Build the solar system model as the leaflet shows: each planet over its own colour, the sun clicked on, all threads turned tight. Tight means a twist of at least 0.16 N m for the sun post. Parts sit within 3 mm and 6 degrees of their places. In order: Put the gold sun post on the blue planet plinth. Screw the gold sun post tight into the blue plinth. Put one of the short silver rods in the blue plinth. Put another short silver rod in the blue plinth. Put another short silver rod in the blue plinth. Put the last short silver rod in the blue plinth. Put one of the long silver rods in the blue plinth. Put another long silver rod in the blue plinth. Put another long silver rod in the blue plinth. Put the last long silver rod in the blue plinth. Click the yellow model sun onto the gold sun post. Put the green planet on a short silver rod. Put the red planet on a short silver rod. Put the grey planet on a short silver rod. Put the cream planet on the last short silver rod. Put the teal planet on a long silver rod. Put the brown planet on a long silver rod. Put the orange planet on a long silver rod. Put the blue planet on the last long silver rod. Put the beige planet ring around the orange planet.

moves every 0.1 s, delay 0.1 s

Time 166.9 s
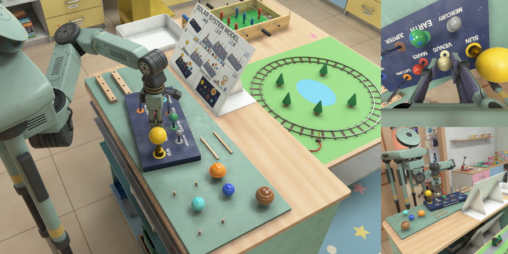C544 R467732493500600500493500400029e394681544

R500505500
R500506500
R500506500
R500504500
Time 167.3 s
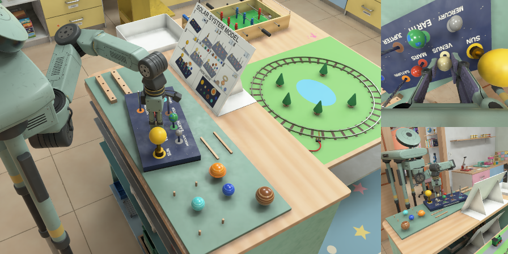C544 R467734493500600500493500400029e394682544

hold
R500500500
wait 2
R500500500500500500513
hold
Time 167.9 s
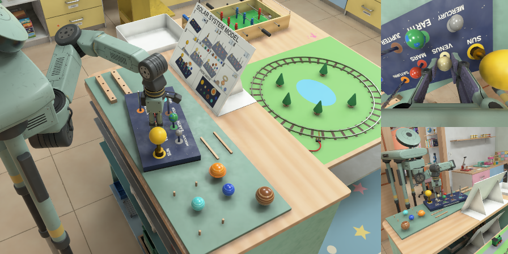C544 R467735493500600500493500400029e394682545

hold
hold
hold
hold
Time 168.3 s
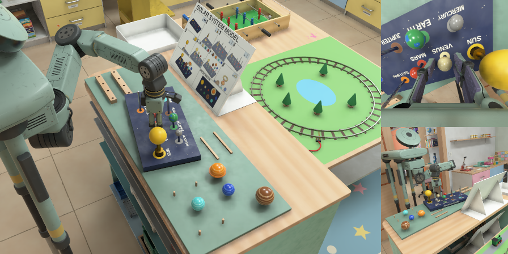C544 R467735493500600500493500400042e394682545

hold
hold
R500487500
R500473500
